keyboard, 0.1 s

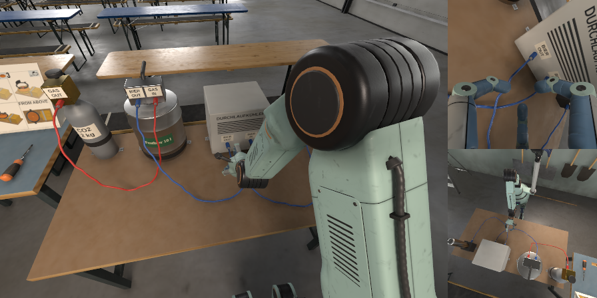R 50 601 478, -11 67 73, 81 -37 46, 42, tips 0 -29 133, 25 15 132, -25 15 133. Base. Head -10 48. Camera 755, 0 74 67, 100 0 0

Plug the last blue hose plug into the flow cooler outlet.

esc
